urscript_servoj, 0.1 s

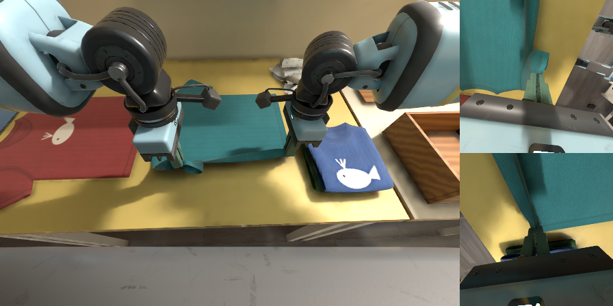R joints 140 37 -108 113 -78 79 -19, 459 -148 38, -9 0 -100, 100 3 -9, 5. L joints 134 35 -91 122 -77 89 -2, 402 110 85, -9 -1 -100, -100 -3 9, 4. Torso joints 272. Base. Head 0 58. Camera 223 0 397, 53 0 -85, 0 -100 0
servoj([2.4417, 0.6374, -1.8823, 1.9696, -1.3565, 1.3754, -0.3308]) # right
rq_move(244) # right
servoj([2.3406, 0.6041, -1.5928, 2.1213, -1.3388, 1.5576, -0.0263]) # left
rq_move(246) # left
set_torso([0.272])
set_base([0.000, 0.000, 0.0000])
set_head([0.0006, 1.0136])

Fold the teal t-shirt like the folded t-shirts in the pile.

servoj([2.4367, 0.6240, -1.8704, 1.9130, -1.3117, 1.4049, -0.3766]) # right
rq_move(241) # right
servoj([2.3457, 0.5878, -1.5747, 2.0183, -1.2948, 1.5975, -0.1064]) # left
rq_move(242) # left
set_head([0.0003, 1.0115])
